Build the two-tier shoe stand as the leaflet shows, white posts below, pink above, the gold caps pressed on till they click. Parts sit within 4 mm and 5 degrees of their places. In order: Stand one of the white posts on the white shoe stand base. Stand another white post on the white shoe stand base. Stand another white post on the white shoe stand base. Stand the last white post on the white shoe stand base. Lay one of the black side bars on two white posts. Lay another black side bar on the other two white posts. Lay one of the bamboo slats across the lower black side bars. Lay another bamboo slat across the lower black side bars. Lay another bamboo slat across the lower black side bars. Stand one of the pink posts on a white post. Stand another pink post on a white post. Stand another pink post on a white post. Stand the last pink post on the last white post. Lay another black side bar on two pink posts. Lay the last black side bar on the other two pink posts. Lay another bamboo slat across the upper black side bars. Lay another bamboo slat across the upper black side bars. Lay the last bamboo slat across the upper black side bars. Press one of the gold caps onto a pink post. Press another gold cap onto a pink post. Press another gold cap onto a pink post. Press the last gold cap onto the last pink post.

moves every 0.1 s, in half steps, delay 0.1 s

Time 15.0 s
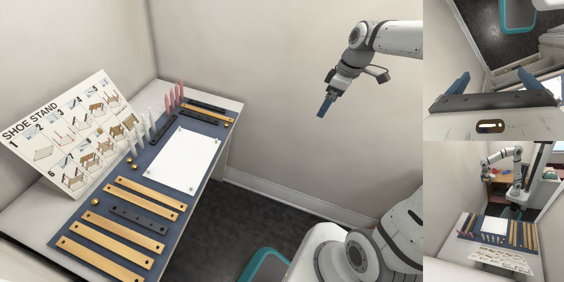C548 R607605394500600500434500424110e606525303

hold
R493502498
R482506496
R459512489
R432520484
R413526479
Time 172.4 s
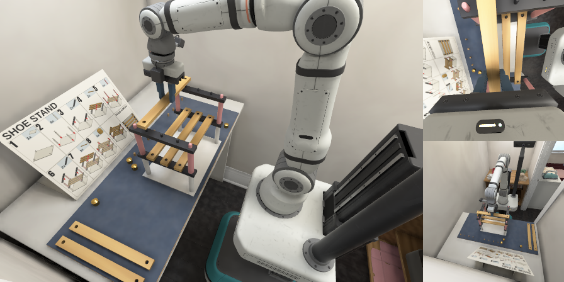C548 R472603394499600500593501462027e553526351

hold
R502508499499500498500
R503516500
R501522502
R500522500
R500520500
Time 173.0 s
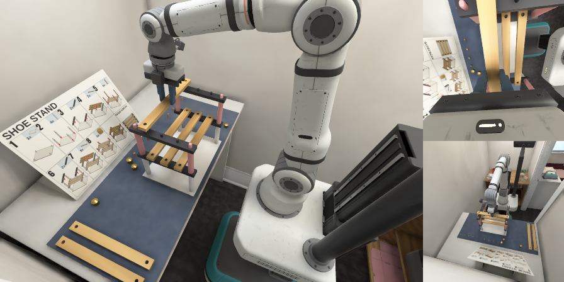C548 R472607394500600500593500462027e552526352

R500518500
R500512500
hold
hold
R500502500500500500510
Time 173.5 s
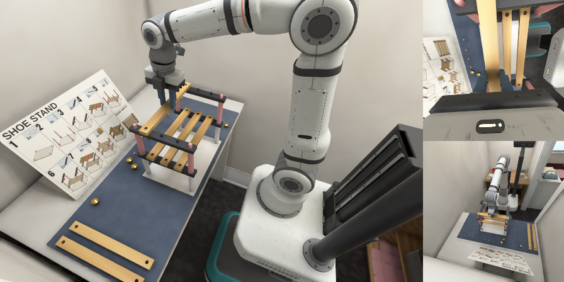C548 R472610394500600500593500462027e552526352

R500502500500500500509
hold
hold
R500498500
R502486499
R499470498500504500500
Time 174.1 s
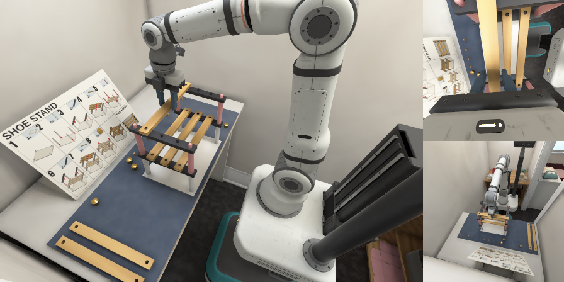C548 R472610394500600500593500462036e552526352

R497446492500514500500
R494428482500522500500
R487432467500528500500
R480452452499530498500
R474478437499532498500
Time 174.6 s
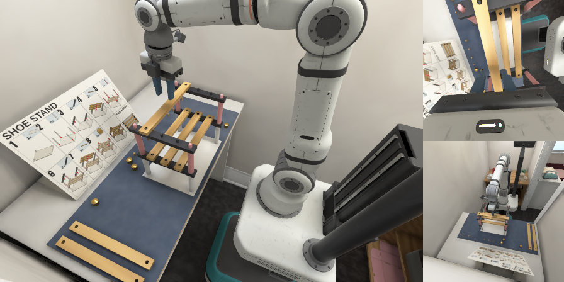C548 R470595389499600500585501447036e554526350

R468498423500534500500
R463514410500536500500
R459526402500534500500
R457534399500534500500
R459536398498532501500
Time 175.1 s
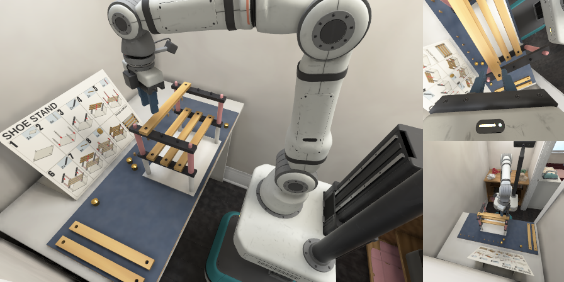C548 R462596370500600500568500427036e551526347

R459538398498532501500
R458542401498532501500
R458546404498534501500
R461550404498536501500
R463556407500536500500
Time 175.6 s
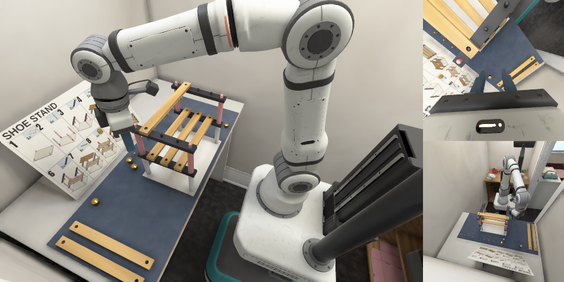C548 R450608341500600500541500409036e540529341

R462560408500534500500
R462564413498534501500
R465566416498534501500
R468568423498536501500
R470572432498538501500
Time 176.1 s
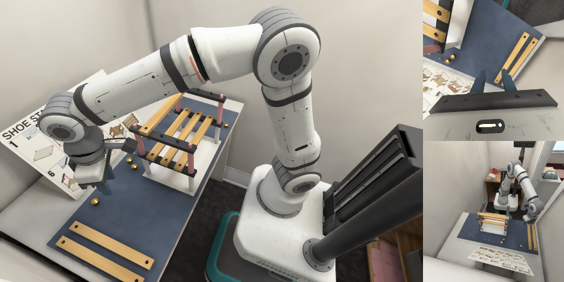C548 R441624318500600500511500401036e526535333

R476578443498538501500
R479586448500534500500
R483596455500532500500
R485604464500530500500
R490602477498530501500
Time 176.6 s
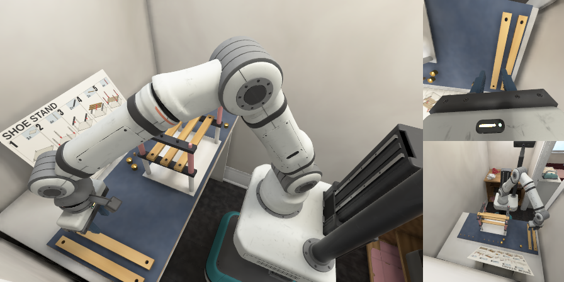C548 R435647305500600500480500402036e513545325

R495592486498526501500
R498568494498520501500
R500542497500512500500
R500518500
hold
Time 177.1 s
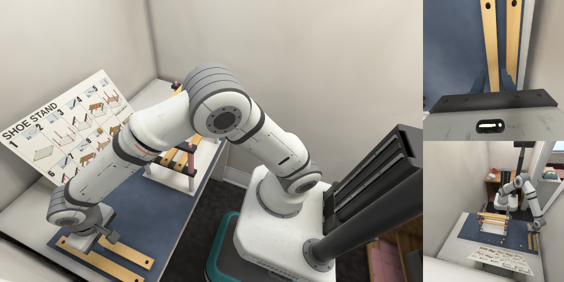C548 R434664302500600500463500407036e506551322

R500500500
hold
hold
R500508500
R500520500501502502500
R500532500
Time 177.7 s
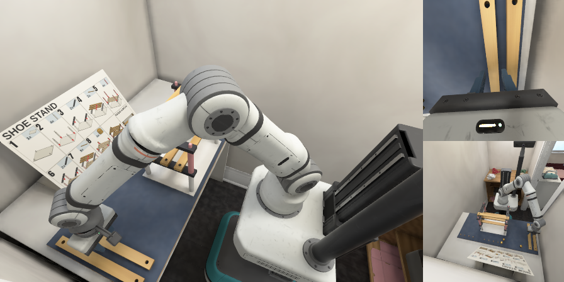C548 R434667302499600500462500407036e505552322

R500536500
R501530502
R501520502498500501485
R500510500
R500506500
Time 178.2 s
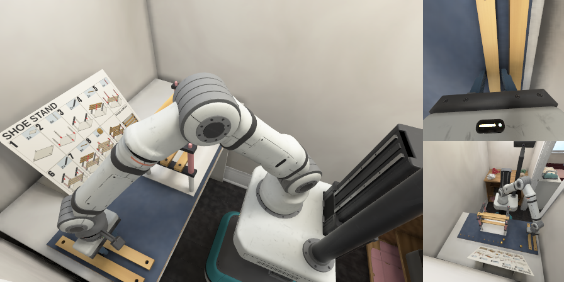C548 R434673302499600500462499408036e503554321

hold
hold
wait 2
R500488500500500500490
R500472500500502500500
R500440500500512500500
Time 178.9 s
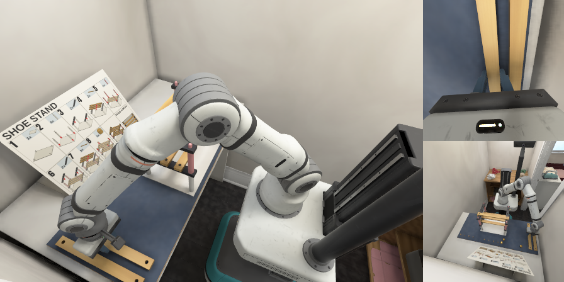C548 R434671302499600500462499408027e504553322

R501412502500522500500
R500392500500528500500
R500384500500530500500
R500382500500532500500
R501382502500534500500
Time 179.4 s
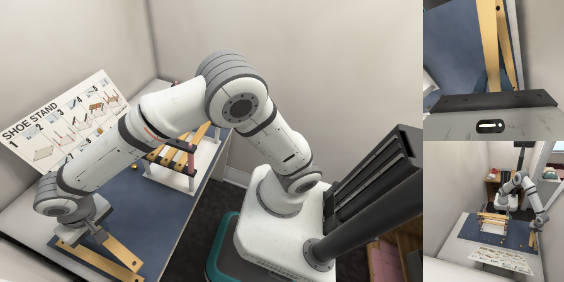C548 R434648302499600500443499418027e512546324

R504382505502534499500
R505384509500534497500
R512390521499536498500
R521398537500538500500
R533410555500538500500
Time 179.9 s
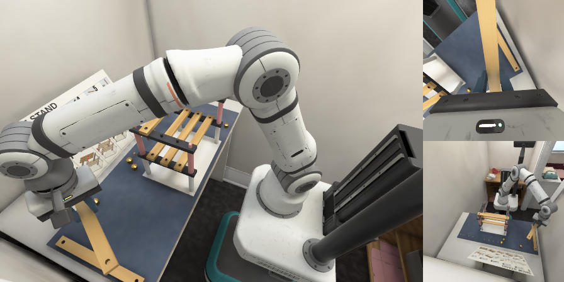C548 R436616306499600500418499442027e525536329

R541422569500538500500
R549438583500536500500
R554452592502534499500
R556466595502532499500
R556476598502532499500
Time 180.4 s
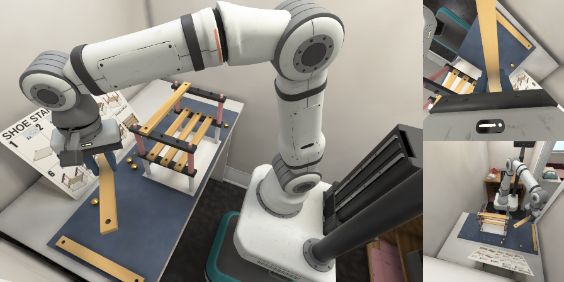C548 R447602325499600500405499468027e538530336

R559482601500534500500
R560486603500534500500
R559492601502532499500
R559498601502532499500
R559504601502532499500
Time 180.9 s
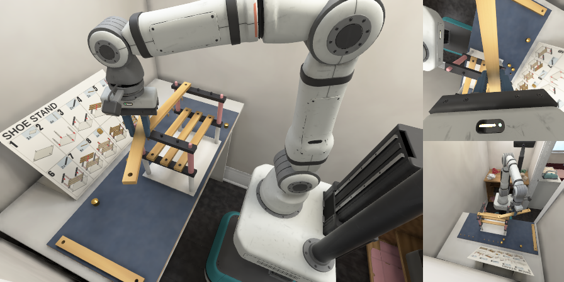C548 R464598354499600500400499500027e556525343

R559508601502532499500
R559512601502532499500
R557516600500532500500
R554516595500530500500
R548514584502526499500
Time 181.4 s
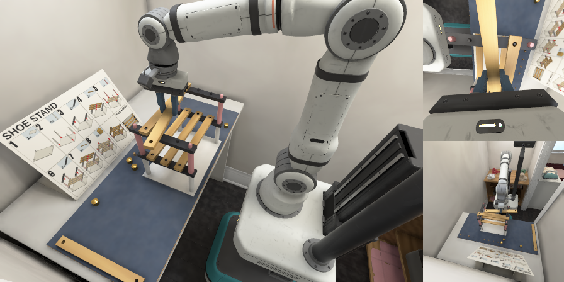C548 R477601377499600499403500525027e563524345

R534510563503520500500
R521506540503512500500
R510502520
hold
hold
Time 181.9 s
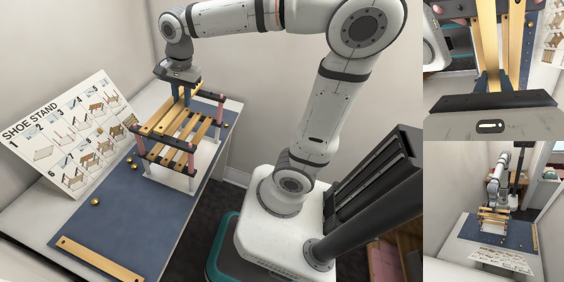C548 R484603389499600501407499537027e565524346

hold
R500500500
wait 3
R500506500500502500500
R500514500
R500520500
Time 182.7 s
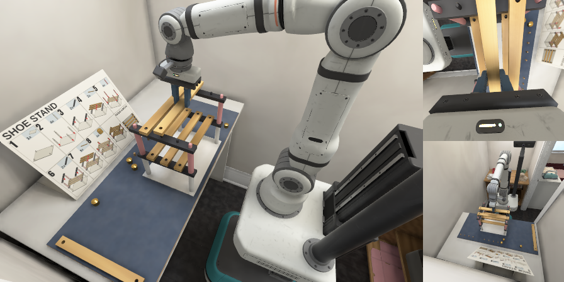C548 R484605389499600501407499538027e564524346

R500522500
R500522500
R500518500
R502510499
R502504499
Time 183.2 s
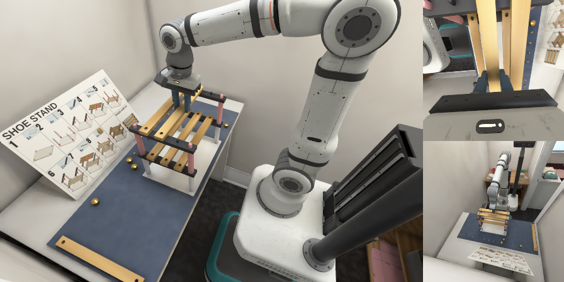C548 R484609389500600501407499538027e563524346

R500500500
hold
R500500500500502500510
R500500500500502500509
hold
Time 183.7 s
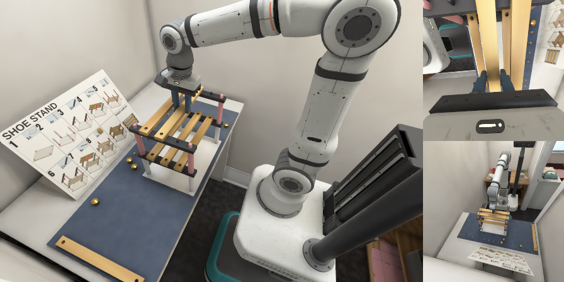C548 R484610389499600501408499539037e563524346

hold
R500498500
R500488500500498500500
R500472500500496500500
R497448492500488500500
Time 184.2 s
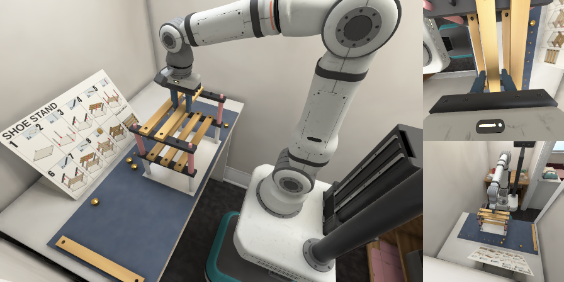C548 R484607389500600501407499537036e564524346

R492430483500480500500
R484434469500474500500
R476452456499472498500
R467480442499470498500
R462500431500466500500
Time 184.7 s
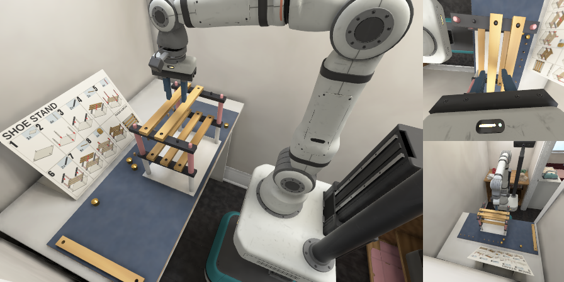C548 R479594380500600501401500516036e565524344

R455516419500464500500
R448526411498466501500
R445534406498470501500
R448536407498470501500
R449536405500470500500
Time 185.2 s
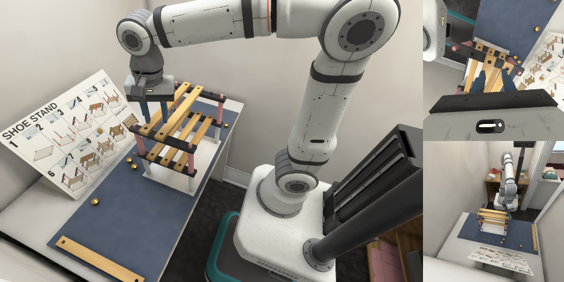C548 R468600360500600501401500490036e560524344

R448540407500470500500
R448544407498470501500
R449548408497468500500
R451550411498468501500
R450552412498468501500
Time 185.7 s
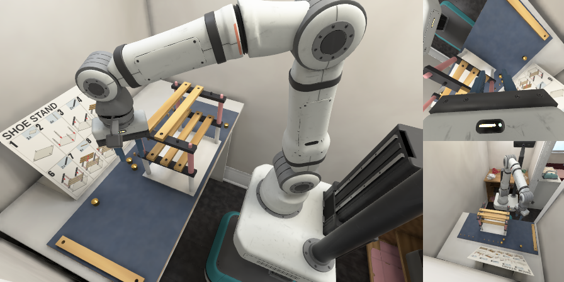C548 R453612334500600501408500460036e543528339

R451554414498468501500
R451558414500468500500
R452562416500468500500
R453562417498468501500
R456562420498468501500
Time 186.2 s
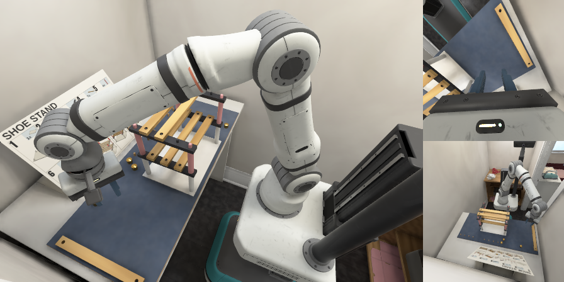C548 R441627312500600501423500436036e526535331

R458562424498466501500
R463566433500464500500
R469568443498464501500
R473580452498468501500
R476592460498474501500
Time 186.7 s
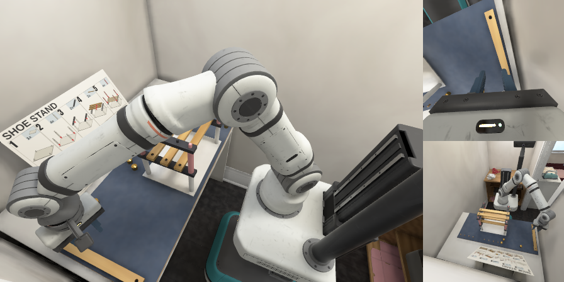C548 R432645295499600500446500416036e512546321

R484596469500476500500
R490588480500476500500
R495564491500482500500
R498542497500490500500
R500520500498496501500
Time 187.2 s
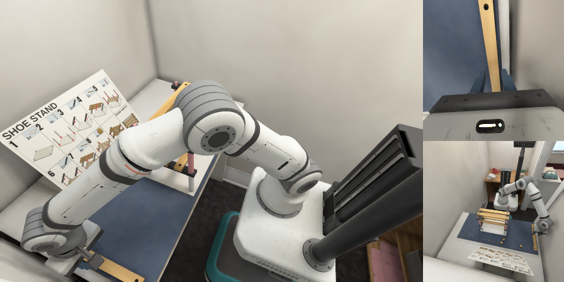C548 R429664290500600500461500408036e503555316

R501506502498498501500
hold
R500498500
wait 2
R500508500
R500520500
